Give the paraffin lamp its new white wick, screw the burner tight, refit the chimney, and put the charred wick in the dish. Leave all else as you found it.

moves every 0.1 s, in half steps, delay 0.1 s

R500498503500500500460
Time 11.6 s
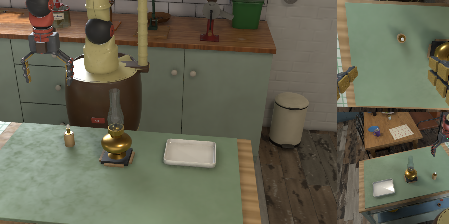C529 R403661586500600500600500498132e423548680

R510496501500506500460
R525492498500516500460
R548488493500526500500
R571486486500532500460
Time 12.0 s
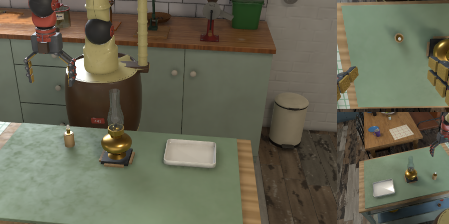C529 R406661586499600500599501489128e423548680

R588484482500534500460
R595482480498534499460
R596482481500534497460
R597482484500534497461
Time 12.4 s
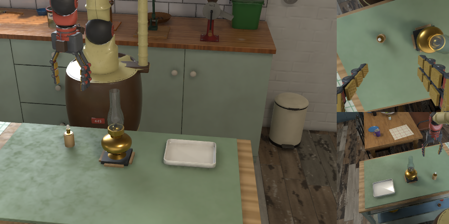C529 R426658581499600500593501464095e428548679

R596482481500534497500
R596480481500534497500
R592482483500536497500
R588484482498538499500
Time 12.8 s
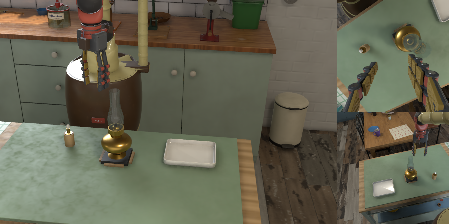C529 R447654577499600500581501441060e433549676

R571486486500536497500
R549490491500530497500
R524492496500520497500
R507494501
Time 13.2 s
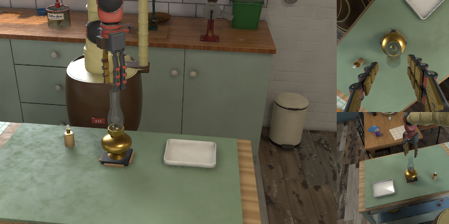C529 R461652574499600500564501423060e438551672

hold
hold
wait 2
R497496503
R496494505
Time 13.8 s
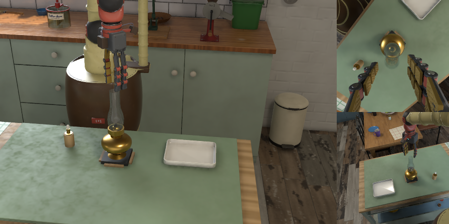C529 R462652574500600500563500422060e439551672

hold
hold
hold
R496508502500510500500
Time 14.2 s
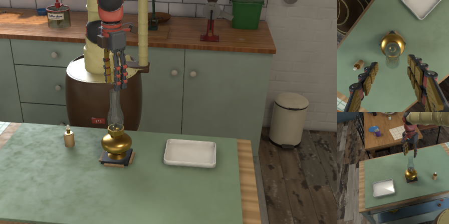C529 R461652574500600500563500422060e438550672

R495524503500522500500
R493544505500532500500
R495558503500536500500
R497562503500538500500
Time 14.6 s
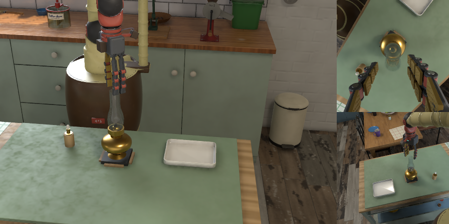C529 R461657574500600500551500414060e439551670

R497556503499538502466
R499540504499532502500
R499524504500524500500
R497508503498514499500
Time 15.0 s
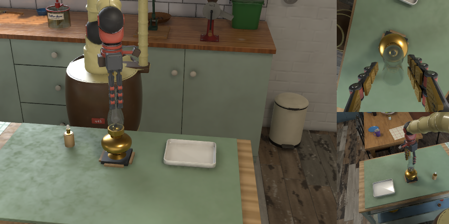C529 R461670574499600501526501404060e440554666

hold
R497496503
hold
hold
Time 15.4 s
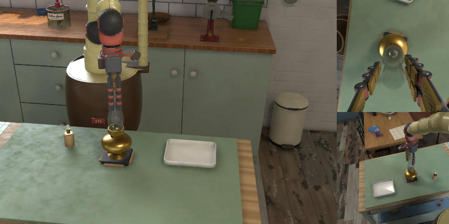C529 R461671574500600500520500402040e440554666

hold
R499486502500508500500
R497472503500518500500
R497456503500526500500
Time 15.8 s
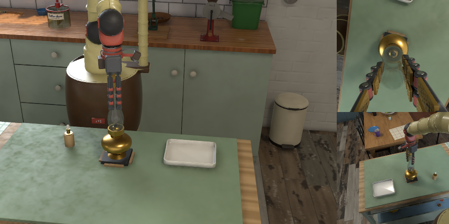C529 R461670574500600500516500401037e440554667

R497450503500530500500
R499454502500528500500
R499466502500522500500
R499482502500514500500
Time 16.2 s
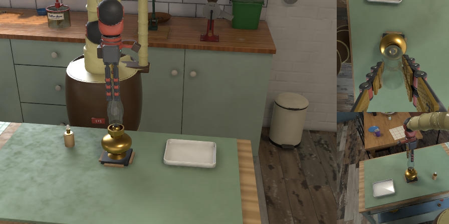C529 R461661574500600500496500400037e439552670

R497492500
hold
hold
R492492488500508500500
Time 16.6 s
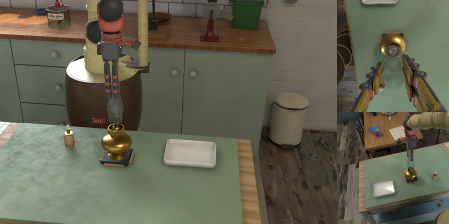C529 R461660574500600500492500400037e439552670

R484490469500518500500
R475504443500528500500
R467526421500534500500
R465548417498536499500
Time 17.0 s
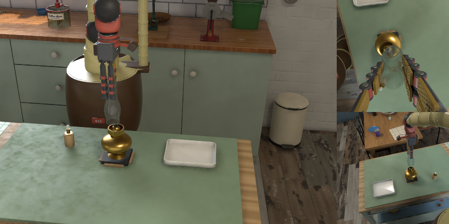C529 R458660567500600501479500402037e439554664

R467564423497536500500
R473576439497534500500
R477586452497532500500
R483596467497532500500
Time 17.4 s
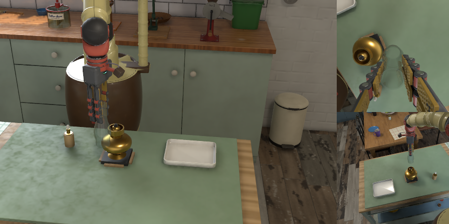C529 R452673550500600502454501411037e438565647

R488598480497530500500
R494584492497530500500
R497566500497528500500
R497542503497524500500
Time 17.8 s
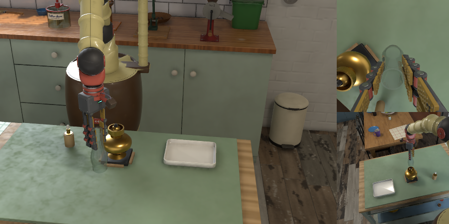C529 R449694544500600501435501424037e438574636

R498524506497518500500
R499510504
R499500502500502500500
hold
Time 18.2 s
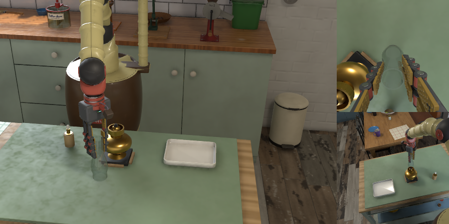C529 R449701544500600500426500433037e439576635

hold
R497502503500500500514
hold
hold
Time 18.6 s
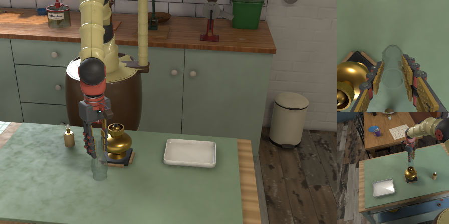C529 R449701544500600500425500433037e439577634

hold
R499496502
hold
hold
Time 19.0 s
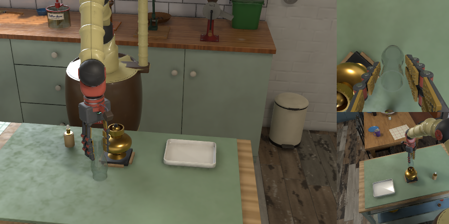C529 R449702544500600500425500433051e439577634

hold
hold
R499478502500504500525
R497456503500510500500
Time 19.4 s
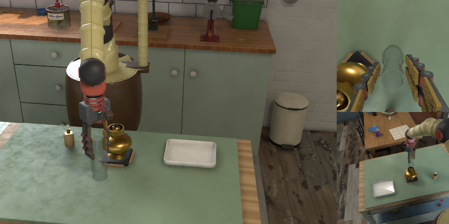C529 R449701544500600500426500433051e439577634

R497428503498516499500
R499416507500518500500
R506422524500516500500
R517448548500514500500
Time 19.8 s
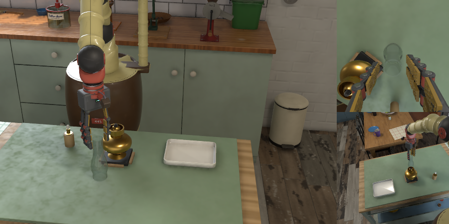C529 R449688545500600500419500441058e438572639

R528480576500512500500
R534504593502510501500
R534520596503508500500
R529524587501508498500
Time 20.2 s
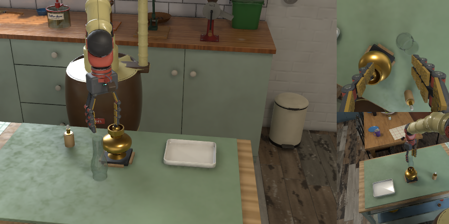C529 R455683559500600499414499449076e440563651

R520522566501508498500
R514516546501508498500
R506508524
hold
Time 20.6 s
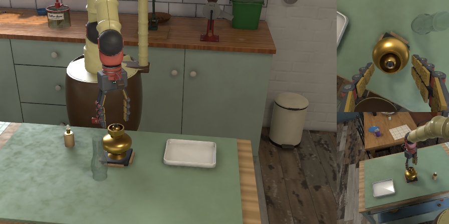C529 R461688573500600500411500454076e441560659

hold
hold
R499506502
R500518503
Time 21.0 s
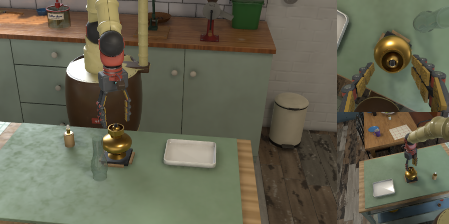C529 R461689574500600500411500455076e441560659

R500532503
R499538502500500500469
R497534503
R497520503
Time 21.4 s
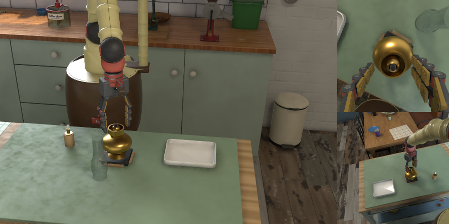C529 R461697574500600501411500455076e442563655

R497506503
hold
hold
hold
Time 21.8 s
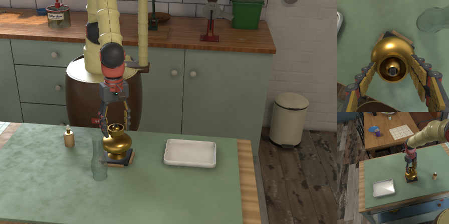C529 R461699574500600500411500455065e443563654

hold
hold
R499496502500476500500
R497496503500450500500
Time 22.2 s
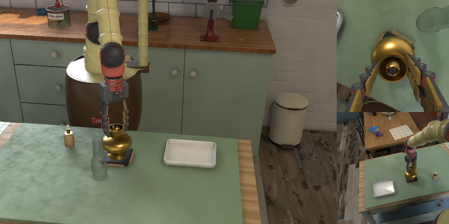C529 R461699574500600500412500453056e443563654

R497496503500422500500
R497496503500400500500
R497496503500390500500
R497496503498390499500
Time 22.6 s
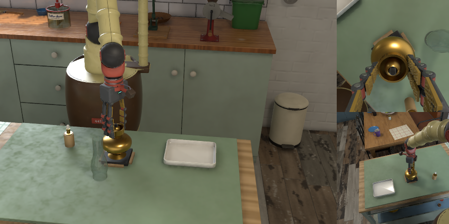C529 R461699574500600500447500415056e443563654

R497496503498390499500
R497496503498390499500
R499496504498390499500
R499496504498388499500
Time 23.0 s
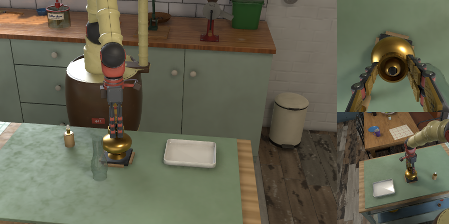C529 R461699574500600500536500407056e443563655

R497496503500388497500
R497496503500390497500
R497496503500390497500
R497496503500390497500
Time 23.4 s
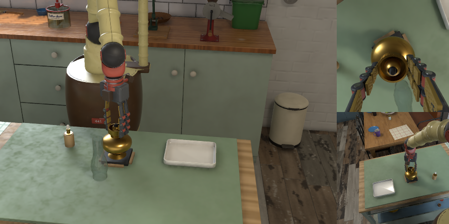C529 R461698574500600500589500455056e443563655

R496496505501388498500
R496496505501388498500
R497496503501390498500
R497496503501390498500
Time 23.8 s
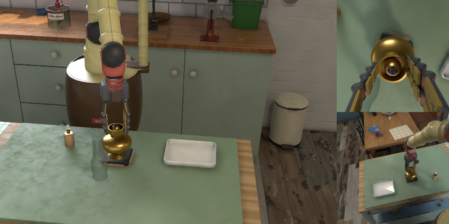C529 R461698574499600500593501536056e443563655

R497496503501390498500
R497496503501390498500
R497496503501388498500
R496496502501388498500
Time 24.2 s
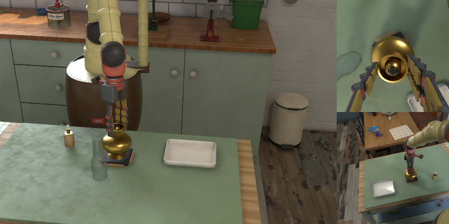C529 R461698574500600499537501593056e443563655

R496496502501390498500
R496496502503390500500
R496496502502388501500
R496496502502388501500
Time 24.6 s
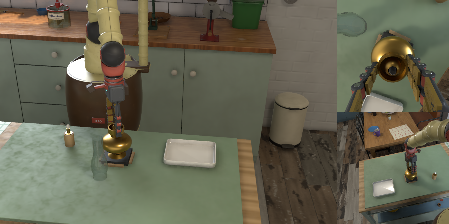C529 R461698574500600500456501590056e442563655

R496496502500390500500
R496496502500394500511
R496496502500412500500
R496496502500440500500
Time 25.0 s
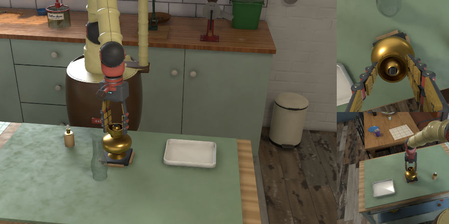C529 R461698574500600500404500529056e442563655

R496496502500488500500
R499496502500534500500
R499496502500572500500
R499498502500596500500
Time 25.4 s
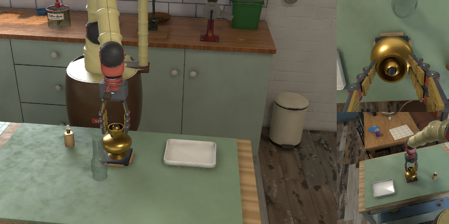C529 R461698574500600500401500516067e442563655

R499498502500606500500
R499496502502606501500
R499496502502606501500
R499496502499606502500
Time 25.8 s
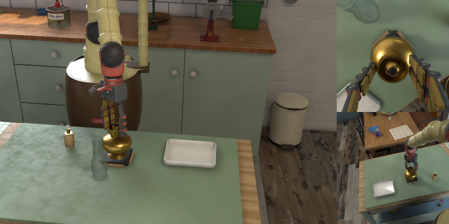C529 R461698574500600501447500585067e442564655

R497496503499606502500
R497496503500606500500
R497498503500606500500
R499498502500606500500
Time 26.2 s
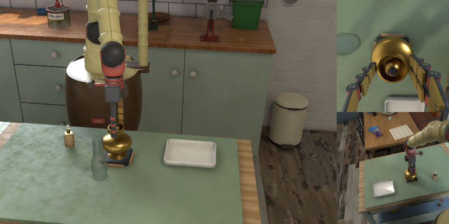C529 R461698574500600500514500599067e442563655

R499496502500606500500
R499496502500606500500
R497496503500606500500
R497496503500606500500
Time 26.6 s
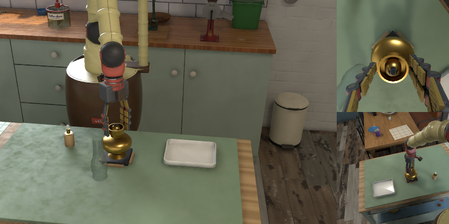C529 R461698574500600500581500559067e442563655

R497496503500608500500
R499496502500608500500
R499496502500606500500
R497496503500606500500
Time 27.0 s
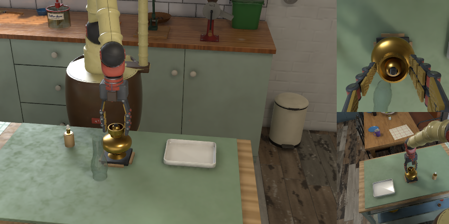C529 R461698574500600500596500473067e442563655

R497498503500606500500
R497498503500606500500
R499496502500606500500
R499496502500602500479
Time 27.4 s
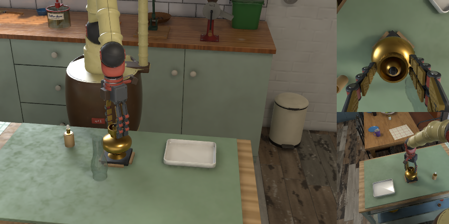C529 R461698574500600500557500418067e442564655

R497496503500584500500
R497496503500560500500
R499496502500532500500
hold
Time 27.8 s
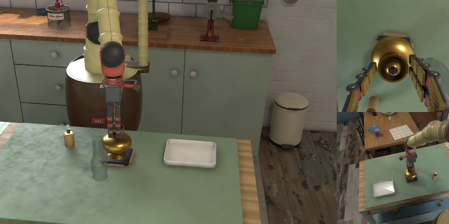C529 R461698574500600500498500400065e442564655

Re503498490
hold
hold
hold
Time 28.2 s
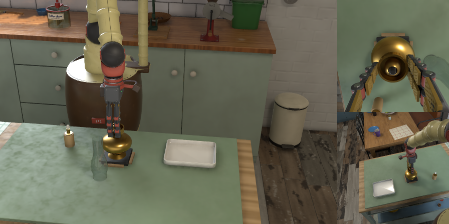C529 R461698574500600500493500400056e443563654

R497498503498478499500
R497498503498452499500
R497498503498426499500
R497498503498406499500
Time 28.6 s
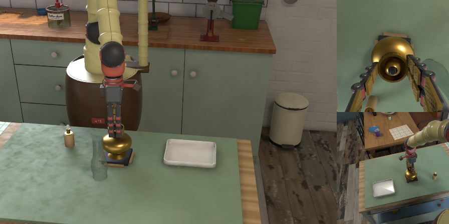C529 R461698574500600500510500401056e443563655

R497498503498396499500
R497498503498394499500
R497498503498392499500
R497498503500392497500
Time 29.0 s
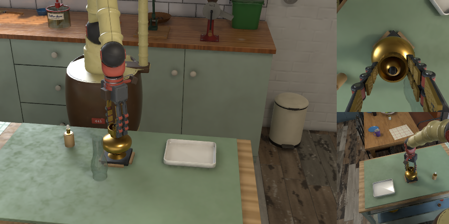C529 R461698574499600500581501441056e443563655

R497498503500394497500
R497498503500394497500
R497498503500394497500
R496498505501394498500
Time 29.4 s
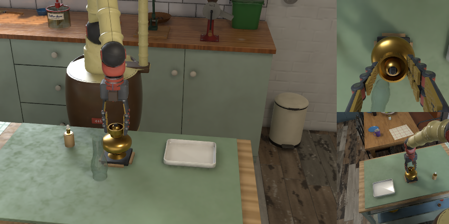C529 R461698574499600500600501508056e443563655

R496498505501394498500
R496498505501394498500
R496498505501394498500
R496498505501394498500
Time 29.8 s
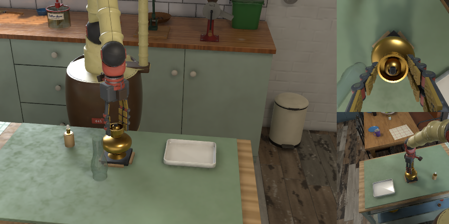C529 R461698574499600499564501577056e443563655

R495498503501394498500
R495498503503394500500
R496498502503392500500
R496498502503392500500
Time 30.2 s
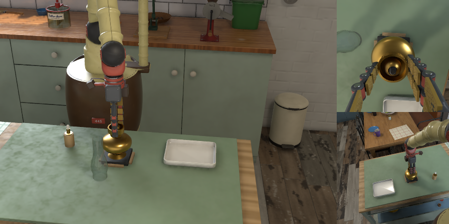C529 R461698574500600499490501600055e442563655

R496498502502394501500
R496498502502394501500
R496498502502394501500
R496498502502398501511
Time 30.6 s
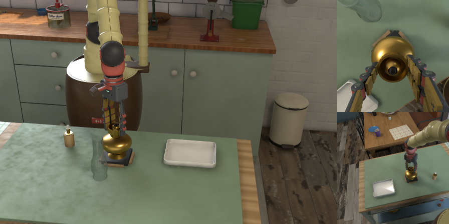C529 R461698574500600499422501562055e442563655

R496498502502416501500
R496498502502442501500
R496498502500490500500
R499496502500536500500
